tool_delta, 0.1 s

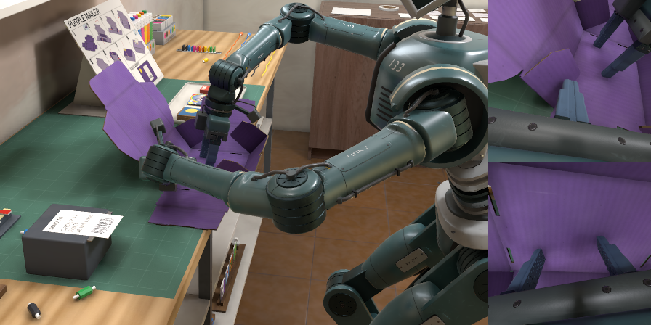R -73 598 1349, -20 98 -3, 17 0 -99, 77. L -139 582 1240, 1 49 87, 100 -1 -1, 0. Base. Camera 615, 1 41 91, 100 -3 0

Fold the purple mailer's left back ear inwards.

R502500512500500500501 L498497508500503500500 B500500500
